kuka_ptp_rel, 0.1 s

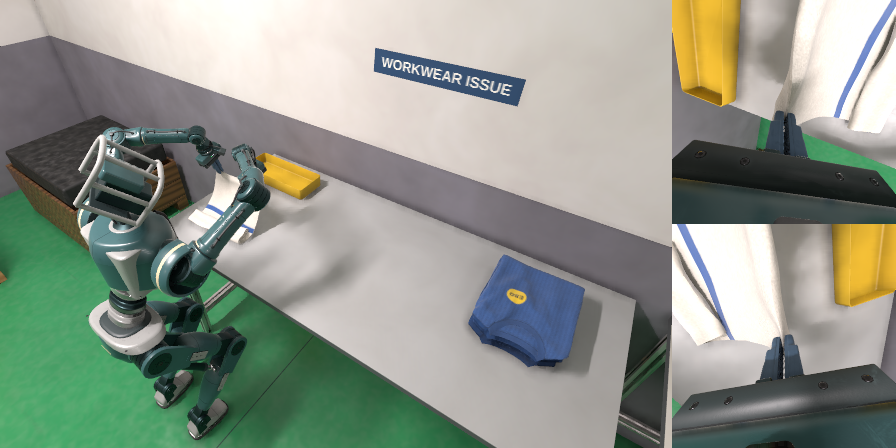R joints 125 16 -114 82 111 -75 -30, 541 -61 981, 29 -1 -96, 96 -1 29, 5. L joints 127 36 -116 92 105 -75 -40, 543 188 981, 32 0 -95, -95 0 -32, 4. Torso joints 258. Base. Camera -340 -1067 1923, 62 43 -66, 58 -82 0

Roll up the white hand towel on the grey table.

R: PTP_REL {A1 1.40, A2 0.50, A3 0.43, A4 0.66, A5 -0.36, A6 -0.31, A7 0.35}
R: GRIP(5.5)
L: PTP_REL {A1 1.33, A2 0.13, A3 0.50, A4 0.43, A5 -0.16, A6 -0.33, A7 0.45}
L: GRIP(0.4)
